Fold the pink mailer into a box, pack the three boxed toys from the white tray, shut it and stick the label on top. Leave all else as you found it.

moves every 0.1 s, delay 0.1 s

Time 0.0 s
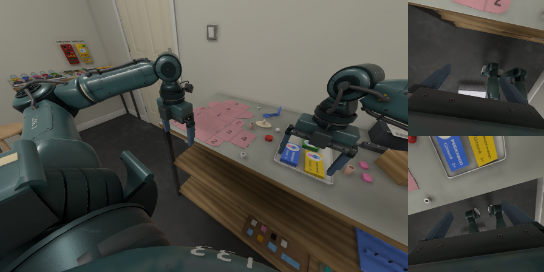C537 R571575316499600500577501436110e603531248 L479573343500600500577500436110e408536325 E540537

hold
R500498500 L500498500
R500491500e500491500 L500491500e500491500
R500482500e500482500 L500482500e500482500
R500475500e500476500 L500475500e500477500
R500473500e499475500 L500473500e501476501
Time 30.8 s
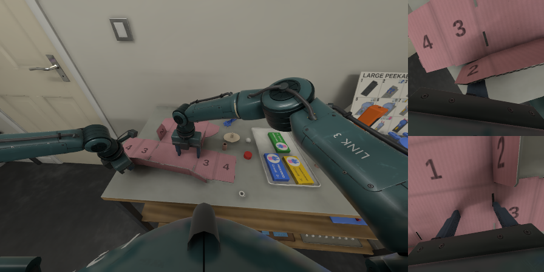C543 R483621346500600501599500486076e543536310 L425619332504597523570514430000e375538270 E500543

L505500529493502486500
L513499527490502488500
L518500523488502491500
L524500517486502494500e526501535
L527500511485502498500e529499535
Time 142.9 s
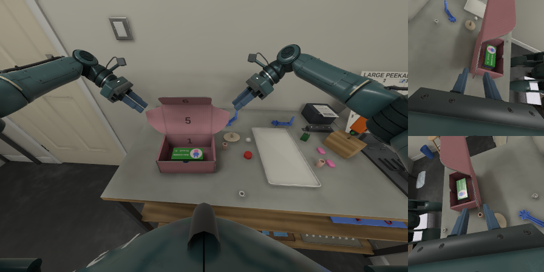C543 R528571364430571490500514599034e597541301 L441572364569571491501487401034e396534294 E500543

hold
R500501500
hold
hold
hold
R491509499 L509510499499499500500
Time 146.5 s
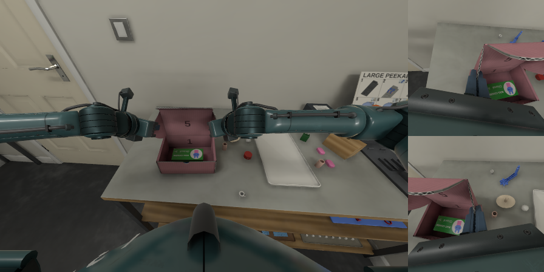C543 R511581348482565574596497526002e596543302 L456581348517564575597503475002e381531278 E500543

R494503501500519502500 L507505499498482498500
R494503501500518502500e468501513 L507505499498483498500
R494504501501517502500 L507506499499484498500e523498524
R496507496507511502500 L505510495505490498500
R499511492514504501500 L502514490512496499500
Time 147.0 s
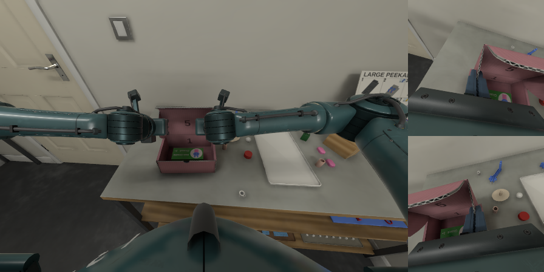C543 R508582347504562578600501495002e581544308 L460581347495561579600500506002e391531290 E500543

R500513488517501500500 L500516487515500499500
R500514489517500500500 L500517488515500499500
R500514490516500500500 L500517490515500499500
R500515490516500500500 L500518490515500499500e508524506
R500515492516500500500 L499518492514500499500
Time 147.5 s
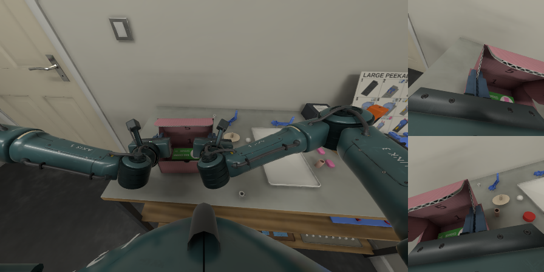C543 R508587341505532595600503494002e576552309 L460587341495530595600497507002e394545293 E500543

R500516493516500500500 L499519493515500499500
R500516494516500500500 L499519494515499499500e506535499
R499515495515500500500e493531493 L500519495514499499500e504538494
R499510497509500500500e501527492 L499514496508500499500
hold
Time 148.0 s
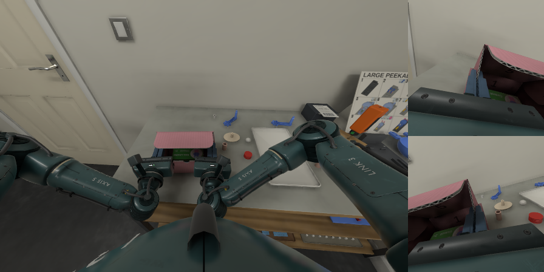C543 R508595337505499600600505495002e570565307 L460594337495498600600495505002e398560293 E500543

R500501501
hold
L500505499497500499522
hold
L500504500
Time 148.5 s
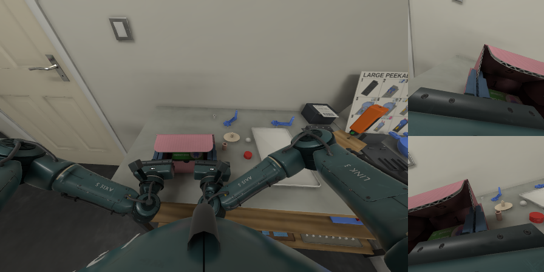C543 R508595337505499600600505495002e571565306 L460595337495499600600495505009e398561293 E500543

hold
R500502500499500500500
hold
L499499497499501501500
L497495482493503503500e483501485
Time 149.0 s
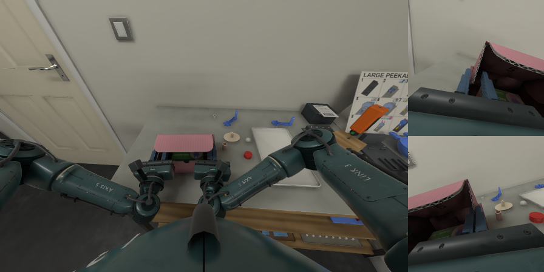C543 R508595337505499600600505495002e571565306 L460595337495500600600494505024e397560292 E500543

L493492468487506504500e468501470
L479492475488511503500e450482452
L467494492493515500500
L467496505492514498500
L476498510488511497500e466472438
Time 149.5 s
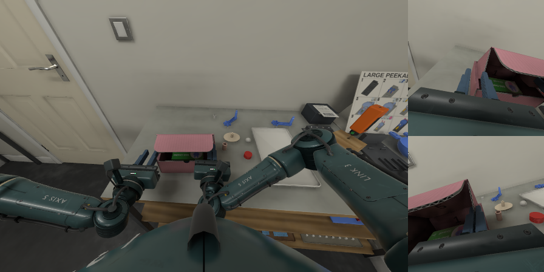C543 R508595337505499600600505495002e571565306 L450592328512517598599498489024e374550266 E500543

L487498514484509497500e482482456
L493498515482507498500e491485475
L498495513482506499500e495485488
L499492509483506501500
L501490504486507506500
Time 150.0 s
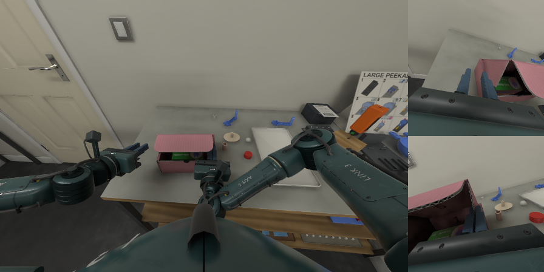C543 R508595337505499600600505495002e571565306 L444590335525544586597489477024e369541253 E500543

L502488500489509511500
L503486496490510514500
L503485493490510515500
L503484492490510515500
L503484492491511515500
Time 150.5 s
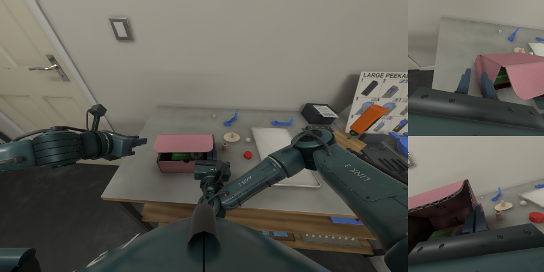C543 R508595337505499600600505495002e571565306 L446582334526565571593503463024e370534255 E500543

L503484491491511514500
L503484491491510514500
L503484492490510515500
L504484492490510515500e512475518
L505485493491510515500e514473518
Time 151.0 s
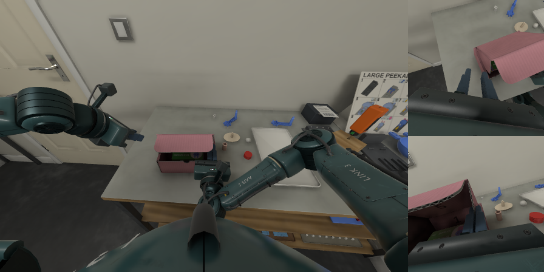C543 R508595337505499600600505495002e571565306 L447573329519582554581518444024e374523262 E500543

L507488495491510514540e517474520
L514491498492512512540e518477522
L521492501492515509540e521480524
L527496503492517507534e524482526
L530499505493517506500
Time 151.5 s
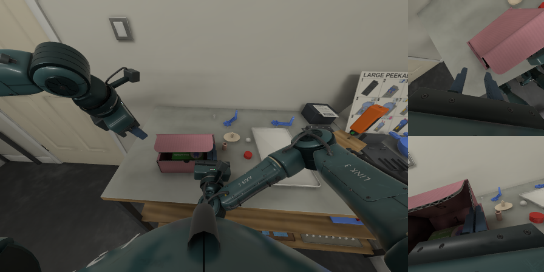C543 R508595337505499600600505495002e571565306 L455567328510592538561524424049e384511274 E500543

L532500506493517506500
L532501505493517507500
L532501505493517507500
L530500506493516506500
L530499506493516506500e536494523
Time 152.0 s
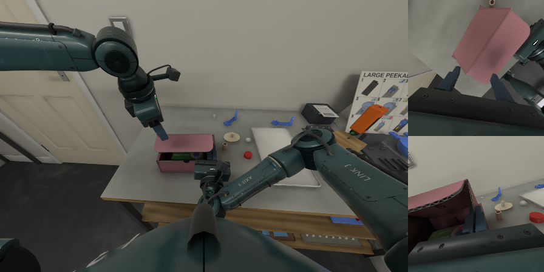C543 R508595337505499600600505495002e571565306 L471567331508597522531518407069e401507289 E500543

L531501506493517507500e538495522
L528502506493517507500e537499520
L523505505493515506500e532504518
L517512503492510503500e524508515
L510520502492504501500
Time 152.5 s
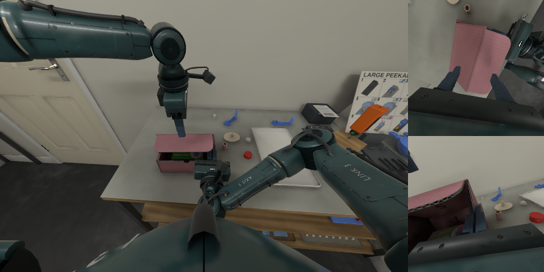C543 R508595337505499600600505495002e571565306 L485569334500600507502507400069e419507299 E500543

L504516501495501500500
L501507500498500500500
hold
hold
L500511501500499500500
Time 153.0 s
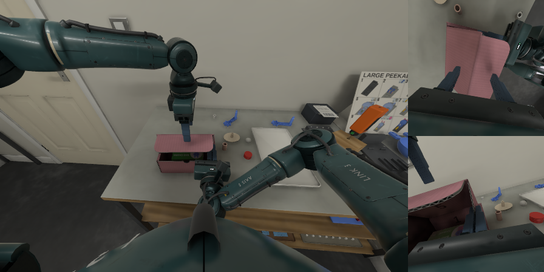C543 R508595337505499600600505495002e571565306 L487574334500600500500500400069e421510301 E500543

R500501500499500500522 L501521501500498500500
L501518500
hold
hold
hold
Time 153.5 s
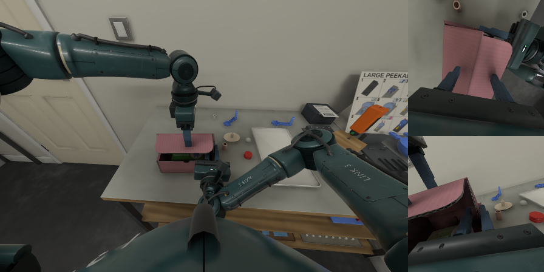C543 R508595337505500600600505495024e571565306 L487580334500600500502500400069e421513303 E500543

hold
R500499498499499500500
R502495484493497498500e511501498
R506492471487493496500e524505493
R520492477488488497500e552504483
R533493492492485500500e575495472
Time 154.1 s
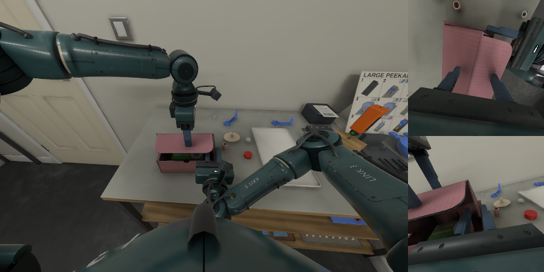C543 R510593329497512599600501503024e582566303 L487580334500600500502500400069e421513303 E500543

R533495504492486502500e573481470
R523496510489488503500
R513497515485492502500 L500501500
R507498516483494502476
R503500516482494501500
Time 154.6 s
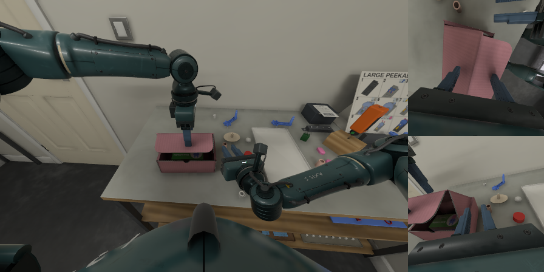C543 R523591333477532592597507522024e609553291 L487580334500600500502500400069e421513303 E500543

R501500517482494500500e512469494
R500501517482494497500
R499502516484493493500
R498503516485491491500
R497504515485491490500
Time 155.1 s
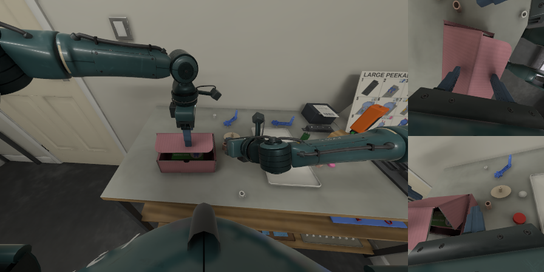C543 R523591342470559575595510531000e612538290 L487580334500600500502500400069e421513303 E500543

R497504515484492490500
R496505516484492491500
R492508521484491495500
R488511526483492499500
R485514531483492502500
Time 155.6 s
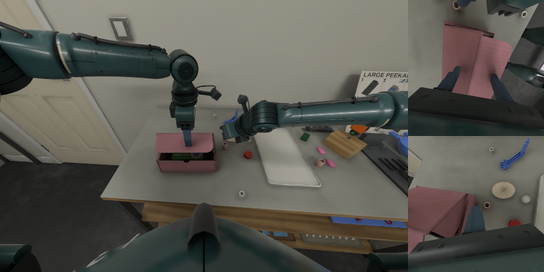C543 R520594352469581549590508543000e603529297 L487580334500600500502500400069e421513303 E500543

R482515532483492503500
R481517530483493503500
R479516526483493504500
R477518516488495503500
R475519506e472513511 L500501501
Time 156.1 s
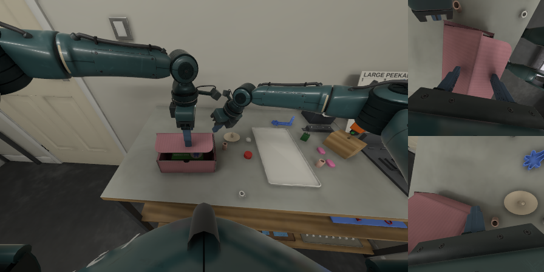C543 R510602367459590518583528549000e585539307 L487580334500600500502500400070e421513303 E500543

R477517498499500500500e479506507 L500504502
R482512495500500500500 L500508504
R490507497 L500512504
R496503499 L500515503
L500516504
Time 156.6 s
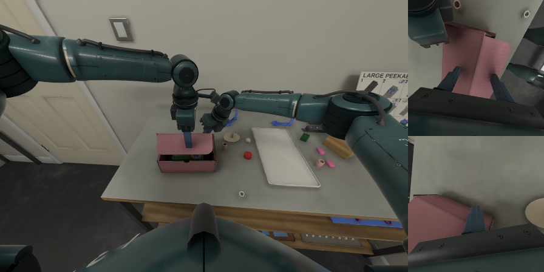C543 R500609366459590515582529549000e578542309 L487584335500600500502500400070e422515304 E500543

L500516506
L500514508
L500511508
L500507506e502500500
hold
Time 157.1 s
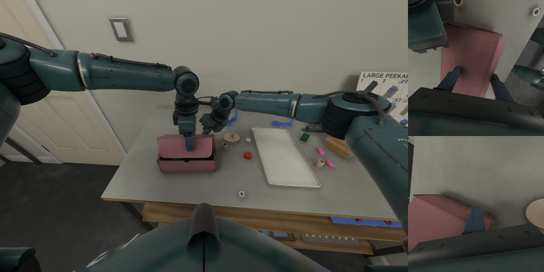C543 R500609366459590515582529549000e578542309 L487590338500600500502500400070e423518305 E500543

hold
hold
L500501500503500500492
L501503499507500499500
L501506496509500500500
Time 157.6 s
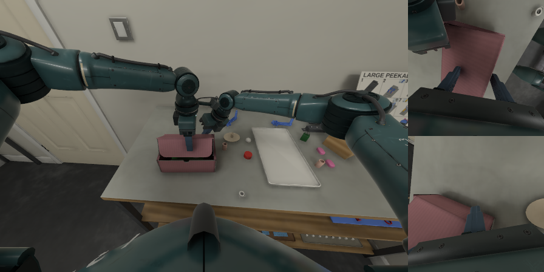C543 R500609366459590515582529549000e578542309 L487590338500600503502503400063e422517305 E500543

L500509495511500500500
L499513495513500500500
R503499501 L499514494513500500527
R518489504 L499515489509500500500
R533478508 L499515484505500500540
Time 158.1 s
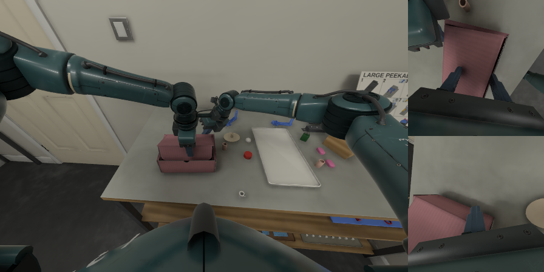C543 R501608366459590515582529549000e580541308 L488595336500597525501525403068e421515303 E500543

R539472506502499500500e530486489 L499516483502500500535
R535473498505497499500e531482487 L499517484
R527475489509494498500 L499515490
R519478481513492498500 L500513495
R516480477515491497500 L500512499
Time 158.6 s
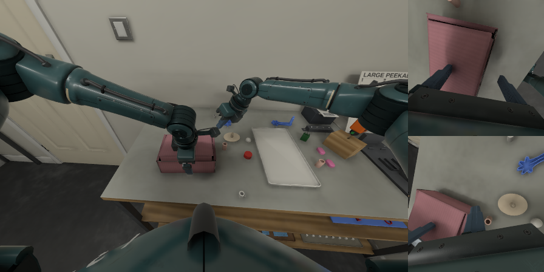C543 R519594365459589522579522557000e597533301 L488602329500596529501529404108e421517304 E500543

R515480476514490497540 L500509499e504502502
R516482475514490497500 L500492499
R516485476514491496500 L499474500499499501460
R514488479514492493500 L496466503498496499460
R512490482513493490500 L492469505497493498460
